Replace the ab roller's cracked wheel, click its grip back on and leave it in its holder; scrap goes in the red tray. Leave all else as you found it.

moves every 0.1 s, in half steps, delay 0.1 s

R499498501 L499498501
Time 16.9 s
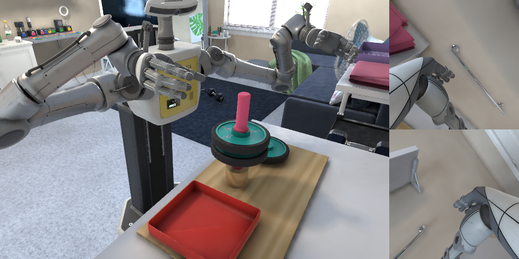C529 R500542381594518472476480405104t509490633i525612635m507613635r489613631e386572389 L614546471480513403404478517104t509510633i525388635m507387635r489387631e609606575

B497498500
B489493500
B477487500
B466481500
R486496505 B457475499
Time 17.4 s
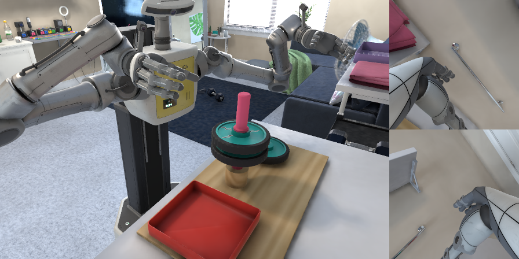C529 R492542383594519472476480405104t509490633i525612635m507613635r489613631e377572392 L605546472479513403404478518104t509510633i525388635m507387635r489387631e599606578

B450470499
B445467500
B443466500
B444467500
L500500503 B446469499
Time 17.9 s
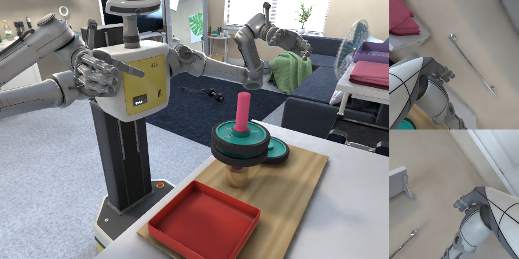C529 R462542389594518472476480405104t509490633i525612635m507613635r489613631e351572397 L575546478479513403404478518104t509510633i525388635m507387635r489387631e574606582

B451472499
B459476499
B468481500
B479487500
B490494500
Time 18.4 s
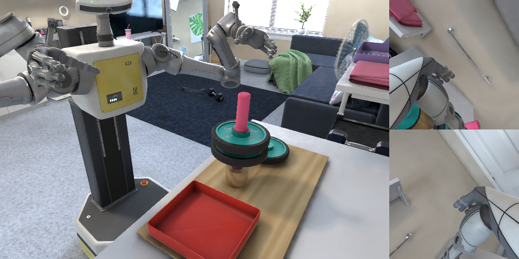C529 R436542394594518472475480405104t509490633i525612635m507613635r489613631e325572402 L550546483479513403404479518104t509510633i525388635m507387635r489387631e548606587

hold
hold
hold
hold
hold
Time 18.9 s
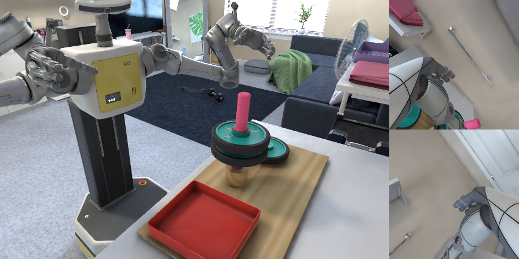C529 R436542394594519472475480405104t509490633i525612635m507613635r489613631e322572403 L550546483479513403404478518104t509510633i525388635m507387635r489387631e545606588

hold
hold
R510502502500496500500t500501500i500499500m500499500r500499500 L500502500500502497500t500499500i500501500m500501500r500501500
R522506504501492499500t501504501i500495501m500495500r500495500 L497502497500504492500t501495501i500505501m500505500r500505500
R544512504503486497500t501508500i500492500m500492500r500492500 L496506490502510485500t501492500i500508500m500508500r500508500
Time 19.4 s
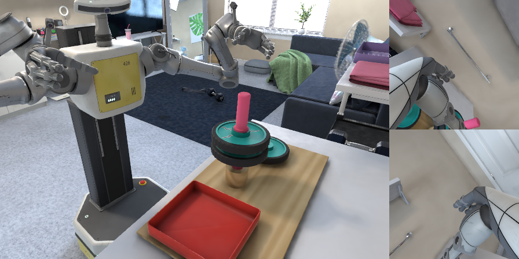C529 R438543395595518474478481404102t509492633i525610635m507611635r489611631e323572402 L549546483478514403404481519102t509508634i525390635m506389635r489389631e545607588

R563516505504480496500t502510500i500491500m500490500r500490500 L495512486504514480500t501491500i500509500m500510500r500510500
R582522504507474496500t502510500i500491500m500490500r500490500 L495516480506516473500t502490500i500509500m500510500r500510500
R593526505509470495500t500513501i500493501m500495500r500495500 L494518478504518469500t502490500i500510500m500511500r500510500
R600530504509468495500t500501500i500499500m500499500r500499500 L493518477506520468500t502490500i500510500m500511500r500511500
R602530505509468495500t500499500i500499500m500498500r500498500 L491518475506520468500t502490500i500511500m500511500r500511500
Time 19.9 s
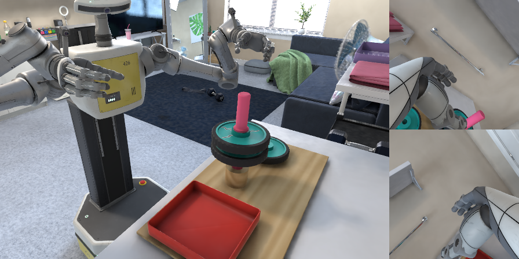C529 R457548396599516494497487401075t511507634i525597636m506599635r489599631e332576397 L548551478470524408405500531073t511493634i525405636m506405635r489404631e544608589

R600530506507468493500t500515499i500493500m500494500r500498500 L493514477504520469500t502490500i500510500m500510500r500511500
R600528506507468493500t500499500i500501500m500499500r500499500 L491516478504520469500t500500501i500502500m500502500r500506500
R599528505507468493500t499496500i500501500m500501500 L491516478504520469500t501487499i500507499m500504499r500505500
R602530505509468495500i500503499m500502500 L491516475506520468500t500501500i500502500m500502500r500501500
R602532505509468495500 L491516475506520468500t500498500i500505500m500505500r500503500
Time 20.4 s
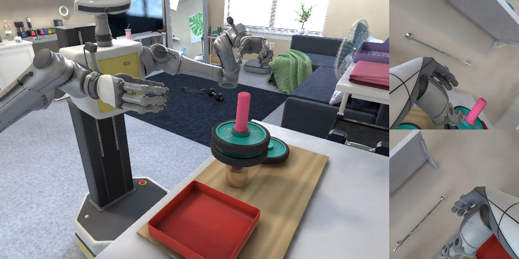C529 R486557399596510526527494404075t511505634i525597636m506597635r489598631e357593390 L546557471462540417417526550047t514480634i525418635m506416635r489417631e544607589

R600530506509468495500 L491518475506520468500t500498500i500502500m500501500
R593534510509468492500 L491516475506520468500t502474495i499513498m500505499
R584538516509468492500 L490514477504520469500t500499500i500501500m500501500
R568540519509472495500 L488516475504520469500t499505501i500497501
R551536521507476496500 L488516475506520468500m500499501
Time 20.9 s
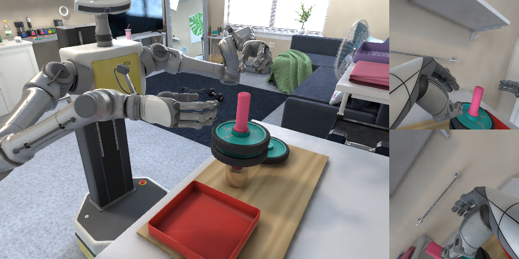C529 R507565403586503551551499414076t511505634i525597635m506597635r489598631e371598389 L544562465461555426436542564034t515472633i524423635m506420635r489419631e546603588

R532528517504482496500 L490516477506518468500
R518518511503490497500 L487516477505518466500
R507508505501496499500 L488518475505520466500
L488516475506520468500
L490516480507520469500
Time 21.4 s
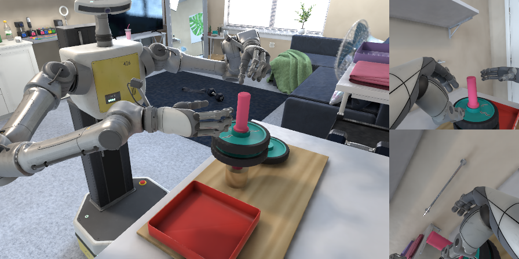C529 R514570406580500560560500420076t511505634i525597635m506597635r489598631e377598389 L542567458467569435463553576043t514479634i524420636m506419636r489419631e548597584

L490518480506520468500
L492520483506520468500
L492518485506520468500
L492520488506520468500
L492518488504520469500
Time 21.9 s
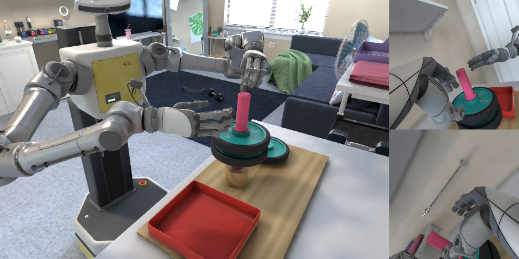C529 R514570406580500560560500420076t511505634i525597635m506597635r489598631e377599389 L541574453480582446496555584043t514479634i524420636m506419636r489419631e550591577

L492518488504518472500
L493514490504514475500
L495512494504510483500
L497506497503506489500
hold
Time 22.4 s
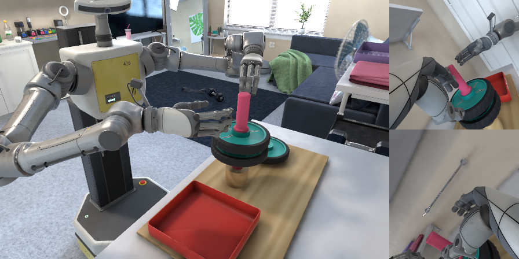C529 R514570405580500560560500420076t511505634i525597635m506597635r489598631e377599389 L540578451489586451516551585043t514479634i524420636m506419636r489419631e550590574

hold
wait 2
R498496504
R497496506 L497498503
R497496506
L497496503
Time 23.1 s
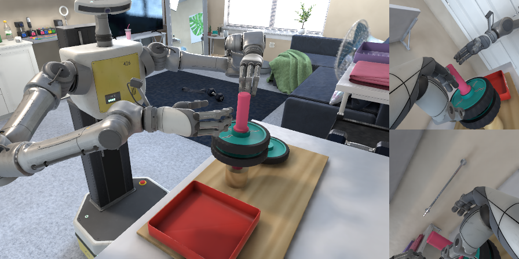C529 R513570406580500560560500420076t511505634i525597635m506597635r489598631e377598389 L540578451490587451517550585043t514479634i524420636m506419636r489419631e550589573

hold
hold
R504502507i500497500m500498500r500498500 L497506497499500499500
R512508513t501503499i500494500m500495500r500495500 L496516493
R526516523t501506500i500491500m500492500r500492500 L495530486
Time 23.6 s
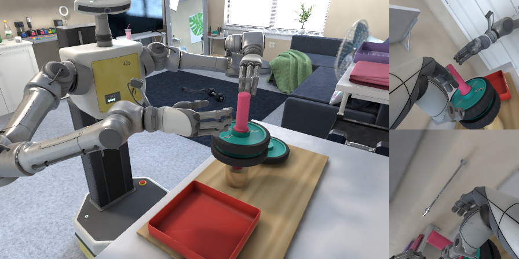C529 R514570407580500560560500420075t511505634i525595635m506596635r489597631e377599389 L540579450490587451517550585043t514479634i524420636m506419636r489419631e550589573

R537524529t501509500i500490500m500490500r500490500 L494542478500502500500
R546524536t502510500i500495500m500489500r500489500 L493554471
R553522541t502510500i500495500m500495500r500495500 L493558471
R552516542t501503500i500495500m500496500r500496500 L493556477
R546508539t500503500i500496500 L494546487
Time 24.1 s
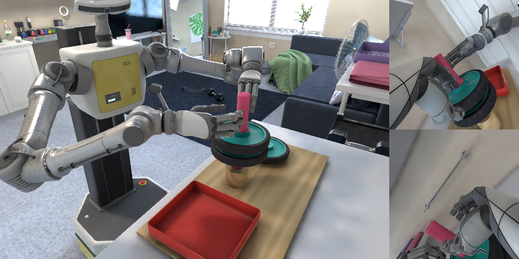C529 R527577416580500560560500420048t513518634i525583635m506583635r489584631e392608393 L538593443490587451518550585043t514479634i524420636m506419636r489419631e549598569

R535502530t500504500m500498500 L495534494
R526500523t501520496i499490498m500494498 L496524498
R516498515t500501500i500500501m500499500 L497516500
R508498509i500503501 L497512500
Rt498490502m500503501 L497510500500500500500
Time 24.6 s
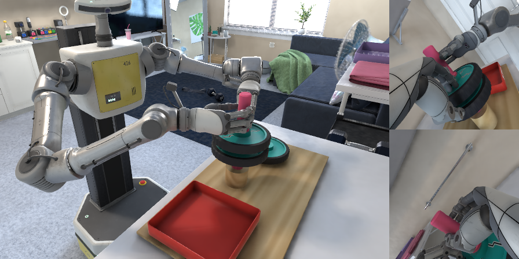C529 R533577421580500560560500420036t515526633i524578635m506579635r489582631e399611396 L538598442490586450518551584044t514479634i524419636m506418635r489419631e548602569

Rt499496500 Lm500502500
Rt500499500 Lm500503500
Li501501499
R499498501 L499508499
Lm500504501
Li500501500
hold
Lm500505501
R499500499
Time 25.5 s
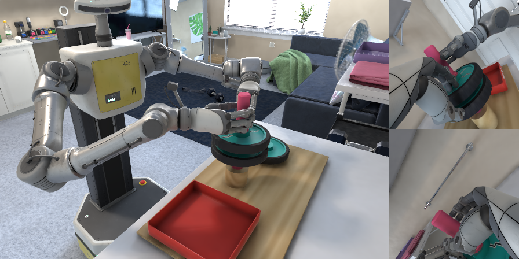C529 R533577421580500560560500420045t514520634i525582636m506581635r489582631e400611396 L538598442490585449518552584044t514479634i525420635m507418636r489419631e547603569

hold
Lm500505500
R499498501t501504500i500496500m500496500r500496500
Rt501505500i500494500m500495500r500495500
Rt501505500i500494500m500495500r500495500 Lm500505500
Rt501504500i500494500m500495500r500495500
Rt501504500i500494500m500495500r500495500
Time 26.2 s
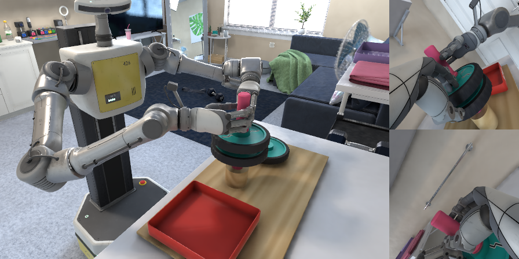C529 R533577421580500560560500420034t514525634i524575636m506576635r489577631e400611396 L538598442490585449518552584044t514479634i525420635m507418636r489419631e547603569

Rt500501500i500494500m500495500r500495500 Lm500506500
Rt501509498i500494498m500497499r500494500
Rt503531490i498483494m500492497r500495500 Lm499505500
Rt507549477i497474489m500487494r500493498
Rt508553472i497470487m499485494r500490497
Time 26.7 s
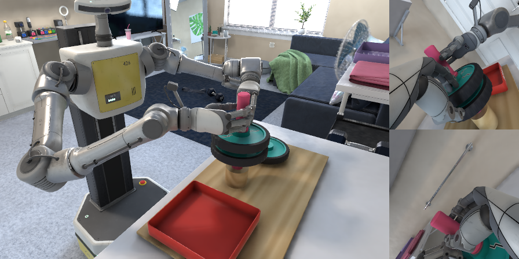C529 R533577421580500560560500420028t515527634i524571635m507572635r489572632e400611396 L538598442490585449518552584043t514479634i525420635m507419635r489419631e547603569

Rt507553472i497469486m499484493
R497498500t507552472i499468486 L499514499
R497496500t507552472r500490497 L499516499m500506499
R497488500t507552472 L499520499
R497480500t507552472 L499524499
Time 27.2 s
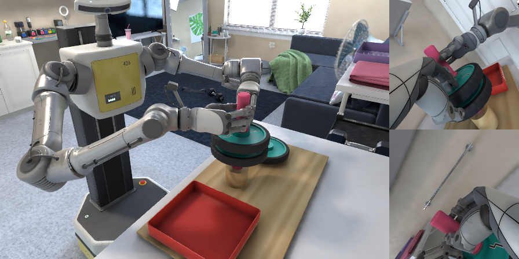C529 R533577421580500560560500420027t515528634i526571635m506572635r489572632e400610396 L538599442490585448518553583044t514479634i525420635m506418635r489419631e547603569

R499474501t507552472i496469487 L497526500i499500500
R500472500t507553472 L499526499
R500472500t507552472 Lm500507501
R499466499t507552472i501468486 L499520496i500501501m500508501
R497458500t507552472i502467486 L497510497
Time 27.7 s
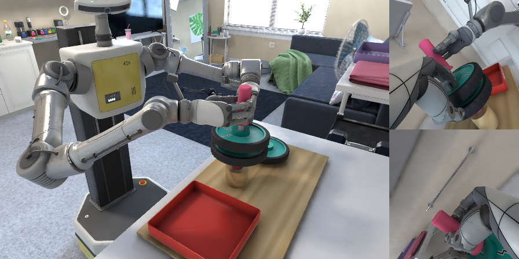C529 R534571421580500560560500420027t515528634i520572635m506572635r488571632e401607395 L538599442490584447518553583045t514479634i525419635m507418634r489419631e547604570

R497456500t506552472 L497498497
R499456499t506552472i496469487 L497486497i500501500
R497460500t506552472 L499478499
R497468503t506552472i498469486 L499474501m500503500
R496478504t506552472i499468486 L496478504m500497500
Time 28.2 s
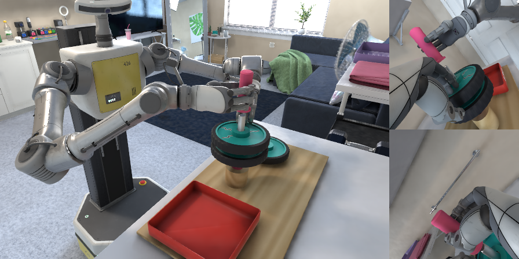C529 R534561420580500560560500420027t515528634i522571636m506572635r488571632e403601394 L538596441490586450518551584040t514479634i525420636m506425635r489419631e548601568

R497490503t506552472 Lm500494500
Rt506552472m500484494
Rt506552472
Rt506552472
Rt506552472 L499498501
Rt505552472
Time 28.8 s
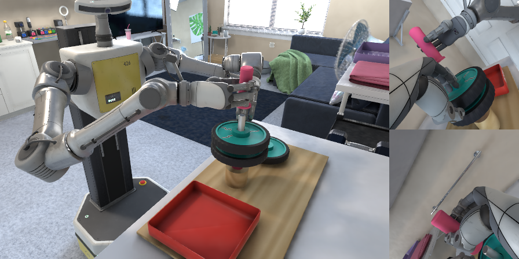C529 R533559421580500560560500420027t515528634i523571636m506572635r488571632e404599393 L538594442490586450518550585043t514479634i525420636m506420635r489419631e548600568

R497498503t505552472
Rt505552472
Rt505552472
Rt505552472
Rt505552472
R496498501t505552472 Lt500501500i500499500m500499500
R489496497500502500500t505552472 Lt499504500i500496500m500496500r500496500
R476494489500504500500t505552472 Lt499507500i500492500m500492500r500493500
R457488474499508501500t505552472 Lt498510500i500490500m500490500r500490500
R438484462499512501500t504552472 L497492500503498500500t499509500i500491500m500492500r500491500
